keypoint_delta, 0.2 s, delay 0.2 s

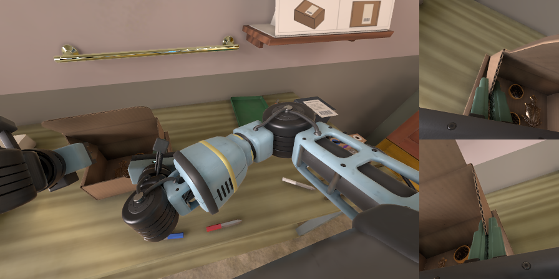R -136 315 287, -20 23 95, 98 8 18, 2. L -316 300 231, -27 66 70, 91 -8 41, 5. Base. Head -17 46. Camera 431, 0 72 70, 100 0 0

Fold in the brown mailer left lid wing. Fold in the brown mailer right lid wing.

R511507502493498497484495497 L494475476537504505487502496 B500500500
